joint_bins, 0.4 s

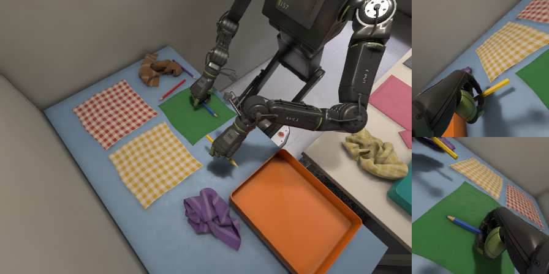R joints 12 13 -35 106 0 -75 40, 457 -68 3, 1 12 -99, 100 0 1, 0, tips 17 35 106, 19 56 108, 7 45 64, -10 42 58, -22 41 52. L joints 51 34 -58 91 31 -71 48, 580 170 81, -1 0 -100, -100 1 1, 0, tips 18 -35 107, 19 -56 108, 6 -44 64, -10 -42 58, -22 -41 52. Torso joints 441. Base. Camera 869 363 830, -34 -32 -88, -76 65 5

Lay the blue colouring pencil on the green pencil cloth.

128 128 128 129 129 127 128 11 128 123 130 128 134 130 128 128 128 128 128 128 128 128 128 128 128 128 128 128 128 128 0 128 128 128 128 128 128 128 128 128 128 128 128 128 128 128 128 128 128 128
